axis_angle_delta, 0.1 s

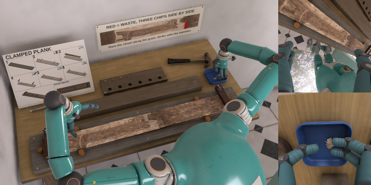R 437 -527 -1, 3 -1 -100, -94 34 -3, 23, tips 0 -20 129, 12 22 130, -12 19 131. L 448 330 261, 2 -42 -91, 14 -90 42, 126, tips 0 75 145, 12 -74 147, -12 -75 147. Base. Camera -308 624 1376, 51 -39 -77, -61 -80 0

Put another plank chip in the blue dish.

right position: 0.1 0.0 0.0; gripper: 2.8; thumb: 0.0 -0.3 0.0; index: 0.0 0.3 0.0; middle: 0.0 0.3 -0.1
left position: 0.0 0.0 0.0; thumb: 0.0 0.1 0.0; index: 0.0 0.0 0.0; middle: 0.0 -0.1 0.0
base: 0.0 0.0 0.0
